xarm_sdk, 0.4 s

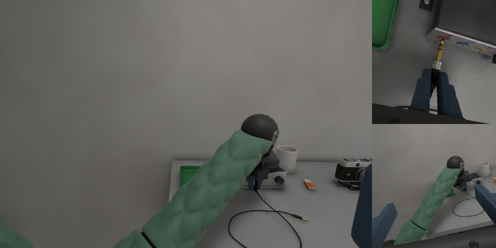R 781 -66 328, 0 100 -7, 100 0 -5, 110. L 912 442 47, 17 36 -92, 98 1 19, 10. Camera 675 -92 356, 4 98 -22, 100 -3 3
right.set_servo_cartesian([781.0, -65.8, 328.4, -144.0, -85.2, 53.9])
right.set_gripper_position(850)
left.set_servo_cartesian([911.6, 441.5, 47.4, 168.6, -20.4, 94.4])
left.set_gripper_position(81)

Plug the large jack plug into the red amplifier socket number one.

right.set_servo_cartesian([780.8, -66.2, 328.6, -144.9, -85.2, 54.9])
left.set_servo_cartesian([912.2, 460.8, 47.3, 168.6, -20.4, 94.4])
left.set_gripper_position(0)
